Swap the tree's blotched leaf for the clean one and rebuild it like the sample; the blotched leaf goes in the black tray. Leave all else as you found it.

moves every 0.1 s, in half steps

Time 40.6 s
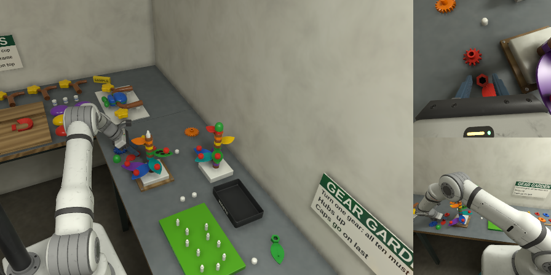C540 R426756534557581514524500403046e405654451

R503416485
R509396475500496500500
R513388464500494500500
R514384459500492500500
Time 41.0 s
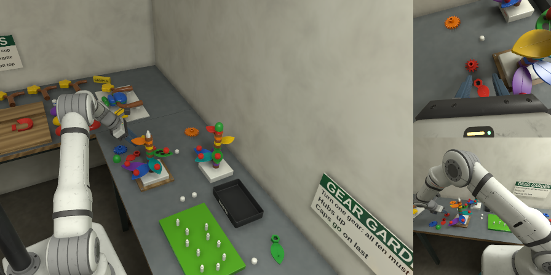C540 R428735529556581517528500404046e407638443

R515384456500492500500
R515384456500494500500
R515386456500494500500
R517392446499492498500
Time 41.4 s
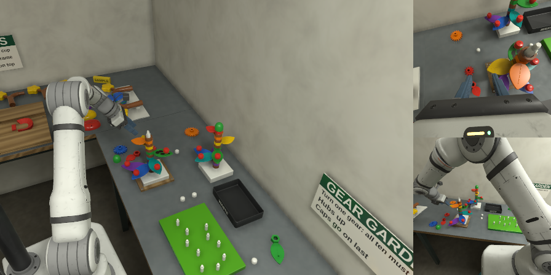C540 R431712520555581520533501406046e410620429

R522404434499488498500
R529426417500486500500
R533452408498484501500
R537484420498486501500
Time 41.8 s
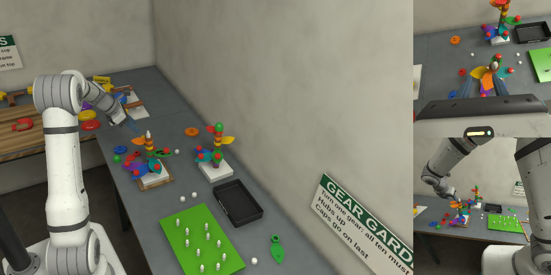C540 R436699503553581525543500410046e414605410

R542508446499490498500
R552528484499494498500
R558538512
R543538518
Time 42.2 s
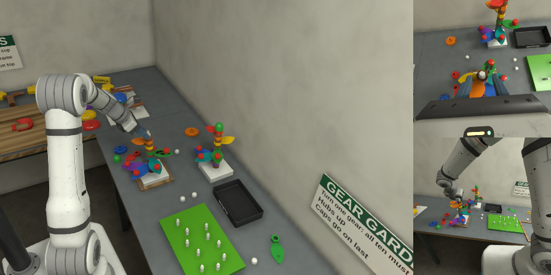C540 R447704500552581527546500411046e418602407

R522532511
R505518504
R501510502
hold
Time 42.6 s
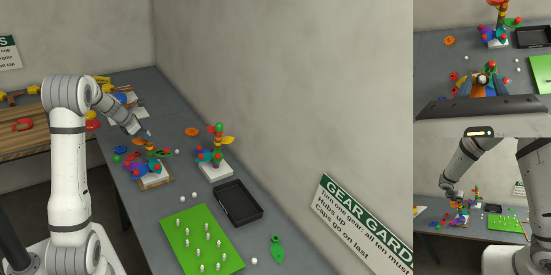C540 R448708501552581527546500411046e419604410

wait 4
R500500500500500500460
R500500500500500500460
R500500500500500500460
hold
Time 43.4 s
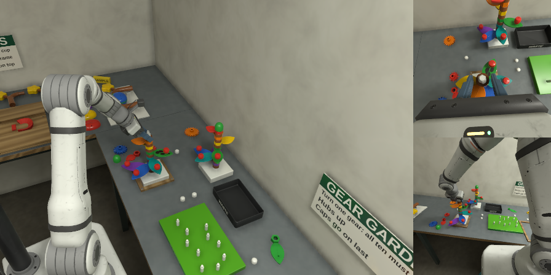C540 R448708501553581527546500411036e419604410

R500500500500500500464
hold
hold
hold
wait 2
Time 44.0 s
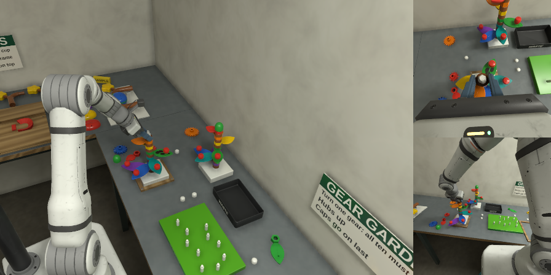C540 R448708501553581527546500411030e419604410

R500482500
R501462497
R501436497
R501424497
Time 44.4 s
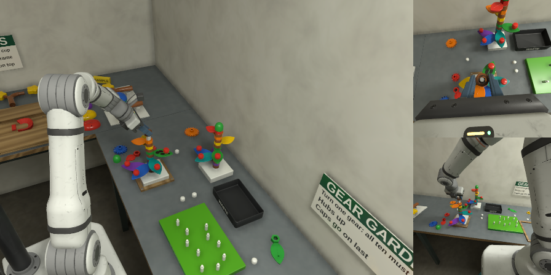C540 R448699501552581527546500411030e420602407

R503422492500502500500
R509438482500504500500
R515480465500506500500
R524526451500508500500
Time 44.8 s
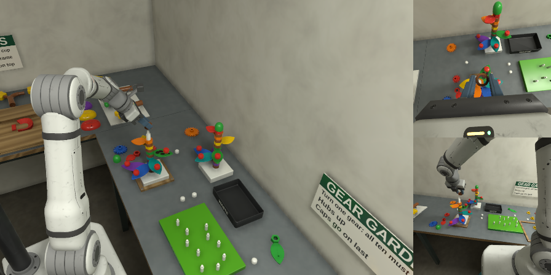C540 R450691496553581526544500410030e420599399

R528568438500510500500
R531592430500512500500
R533604424498512501500
R533608424498512501500
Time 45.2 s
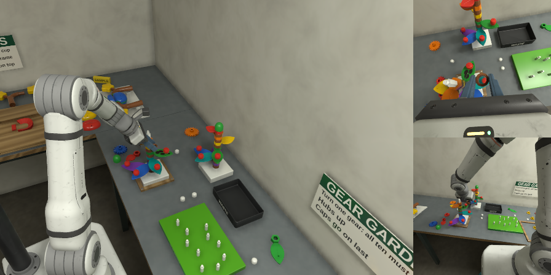C540 R457709482555581521536500407030e422599399

R533608426500512500500
R531608430500512500500
R527612439500510500500
R523618445500510500500
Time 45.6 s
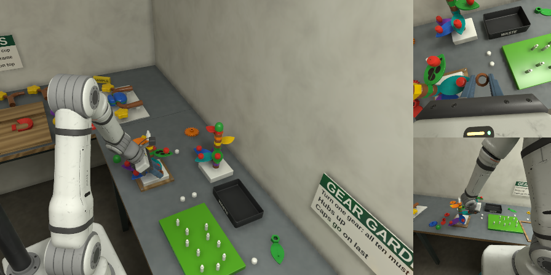C540 R463731469556581517529500404030e425603408

R521622450500508500500
R520618456500508500500
R513604468
R507584483500504500500
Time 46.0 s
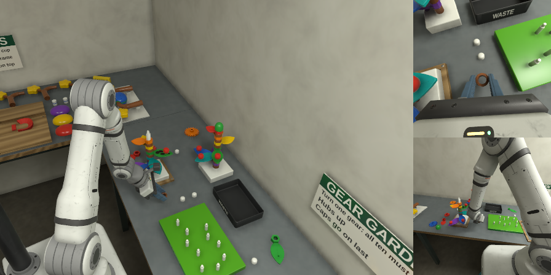C540 R466754461557581515525500403030e429615425

R503556492
R501530497
R500512500
R498502501500500500516
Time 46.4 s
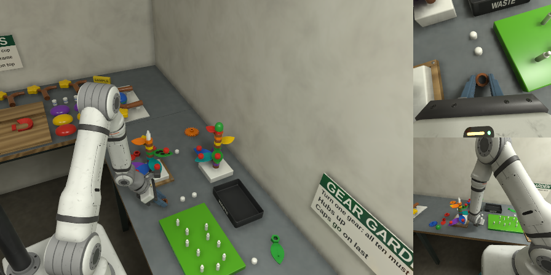C540 R466760460557581514524500403030e430621431

hold
R500498500
hold
hold
hold
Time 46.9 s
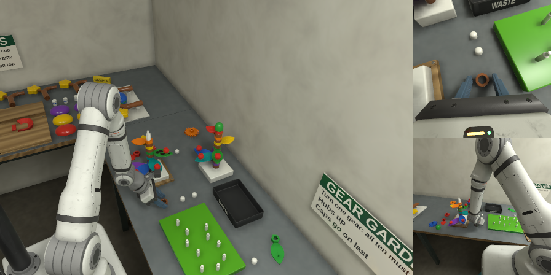C540 R466760460557581514524500403046e430621431

R500484500
R499464503
R495430512500498500500
R491404521500496500500
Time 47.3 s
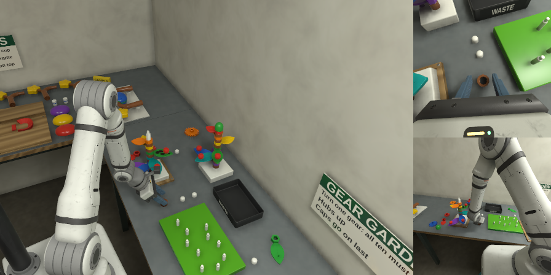C540 R466753461557581514525500403046e429616426

R486386530500494500500
R485382535500494500500
R484380538500494500500
R485380535500494500500
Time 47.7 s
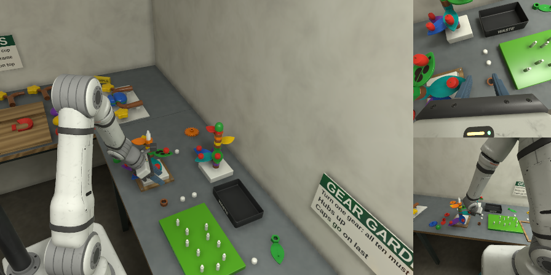C540 R463730468557581517528500404046e425603408

R485380535500494500500
R486380537500494500500
R484380538500494500500
R481382542500492500500
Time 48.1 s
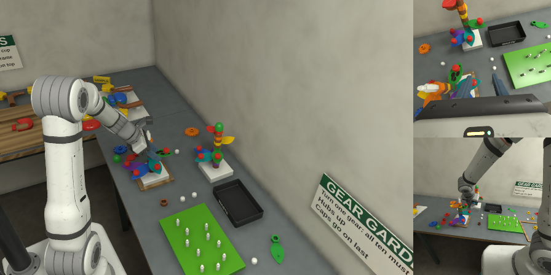C540 R460706475556581519532500405046e423596393

R476392553500490500500
R471412569500488500500
R465452584500488500500
R462494588499486498500
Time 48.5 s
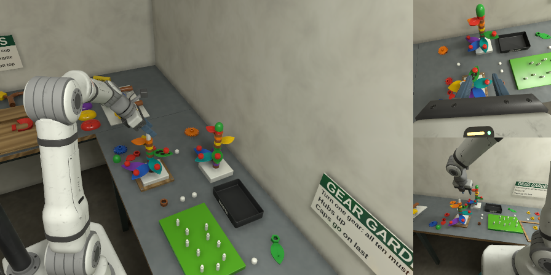C540 R454688488554581523539500408046e421596392

R467542576499488498500
R476574558500490500500
R486592534
R491590518
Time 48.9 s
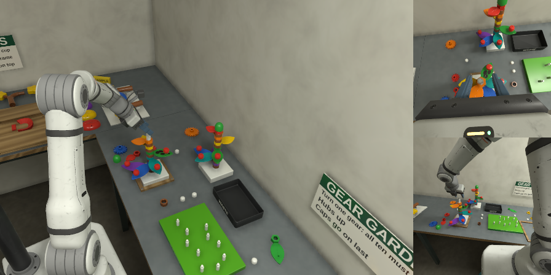C540 R449698500552581526545499411046e420602406

R497570506502498499500
R498546501
R499524498
R499514498
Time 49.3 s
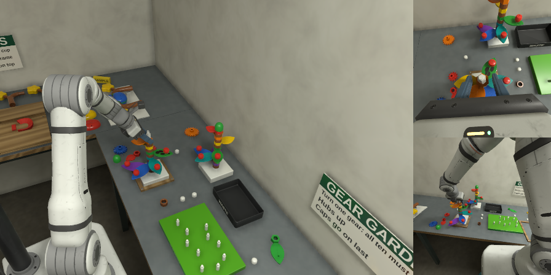C540 R448711501553581527546500411046e419605412

R500506500
hold
hold
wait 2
R503500501
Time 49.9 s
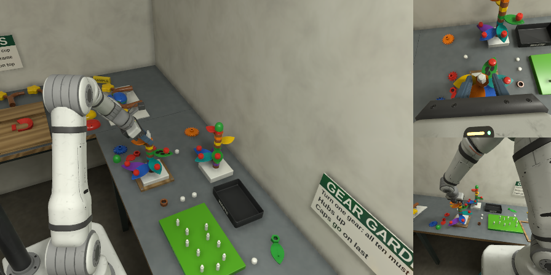C540 R448712501552581527546500411046e419605412

R503500501500500500460
R503500501500500500460
R500500500500500500460
R500500500500500500465
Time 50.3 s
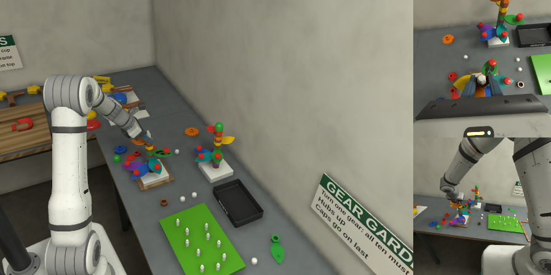C540 R449712502552581527546500411029e420606412

hold
hold
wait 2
R500482500
R500460500
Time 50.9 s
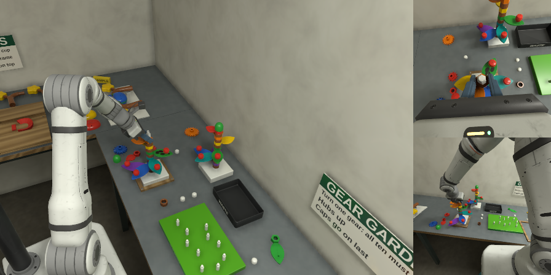C540 R449711502552581527546500411028e420605412

R500434500
R500418500
R497412504
R496416514500498500500
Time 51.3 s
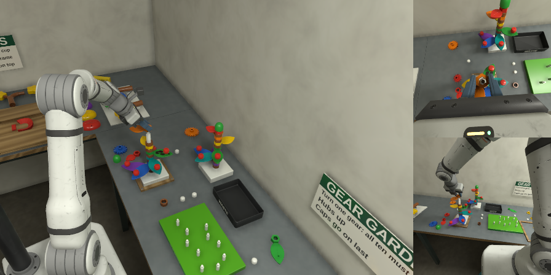C540 R449696502552581527546500411028e420601405

R487448536500496500500
R481486558500492500500
R473534582500490500500
R469564595500488500500
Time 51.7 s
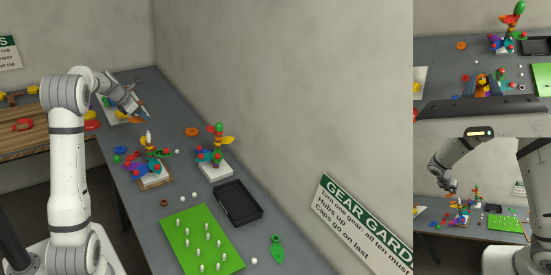C540 R444693515551581530551500414028e419604410

R466584599500486500500
R464592600502486499500
R466596595502486499500
R467598592503486501500
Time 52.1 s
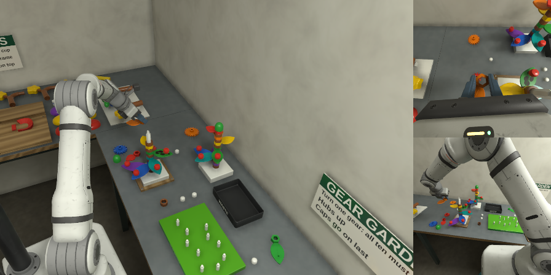C540 R437712534548581534559499419028e416619429

R471602587501488502500
R472606585501488502500
R473610582502488499500
R472610580502488499500
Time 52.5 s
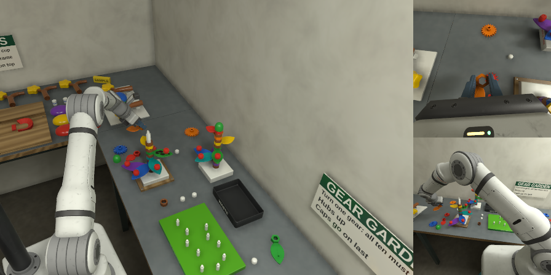C540 R432733551545581538565499424028e413638445

R471610578502490499500
R474608575501490502500
R480600556503492501500
R489582535503494501500
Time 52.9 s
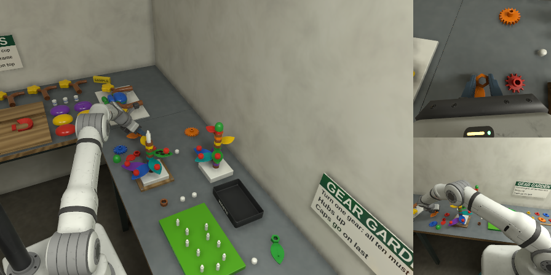C540 R427754564542581540569500428028e411663455

R494556514
R498532505
R500514500
R502504499500500500518
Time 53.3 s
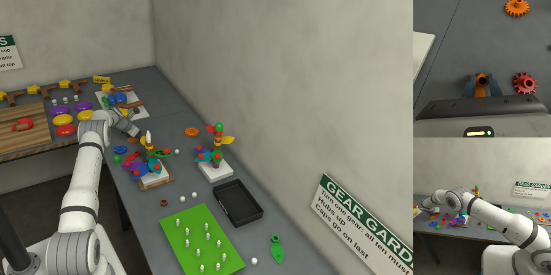C540 R427761565542581541570500428028e410671457

hold
hold
hold
hold
hold
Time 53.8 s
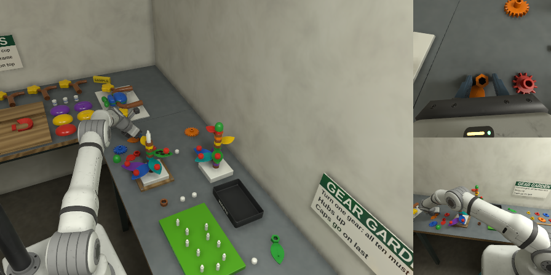C540 R427760565542581541570500428046e411671457

R499482498
R501460493
R504428473500504500500
R509408448500506500500
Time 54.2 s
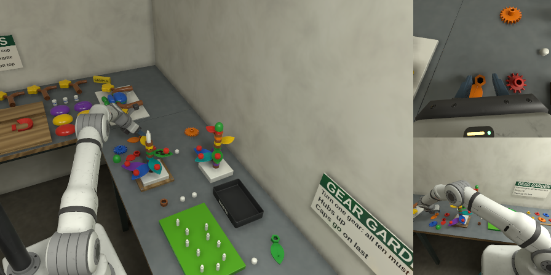C540 R428751562543581541569500427046e411664455

R511392431500508500500
R514388423500510500500
R515390420498512501500
R515392417497510499500
